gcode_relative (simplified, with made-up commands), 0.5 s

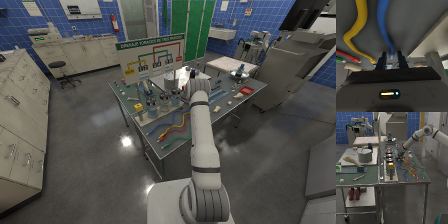R 775 -198 16, 39 -51 -77, 80 61 0, 31. Base. Camera 5 139 700, 72 -10 -69, -14 -99 0

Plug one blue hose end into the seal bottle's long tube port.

G91 G1 X-4.4 Y-0.8 Z32.3 A7.1 B-0.7 C-6.0 S0.0
